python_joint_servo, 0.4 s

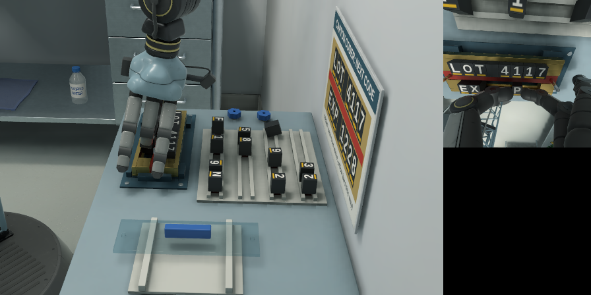R joints -26 48 -9 108 5 34 66, 620 169 43, -13 -12 -98, 63 -78 1, 12, tips 0 -19 158, 30 112 167, 0 17 160, -30 112 167. Torso joints 628. Base. Camera 1296 -446 572, -54 66 -52, 77 64 2
arm.servo_j([-0.452, 0.832, -0.161, 1.882, 0.090, 0.600, 1.147])
arm.gripper.move(0.012)
arm.move_thumb(0.000, -0.019, 0.158)
arm.move_index(0.030, 0.112, 0.167)
arm.move_middle(0.000, 0.017, 0.160)
arm.move_ring(-0.030, 0.112, 0.167)
torso.move(0.628)
base.move(0.000, 0.000, 0.000)

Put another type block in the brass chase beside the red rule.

arm.servo_j([-0.451, 0.789, -0.158, 1.889, 0.076, 0.632, 1.176])
arm.gripper.move(0.017)
arm.move_thumb(0.000, -0.022, 0.158)
arm.move_index(0.030, 0.114, 0.165)
arm.move_middle(0.000, 0.020, 0.160)
arm.move_ring(-0.030, 0.114, 0.166)
torso.move(0.627)
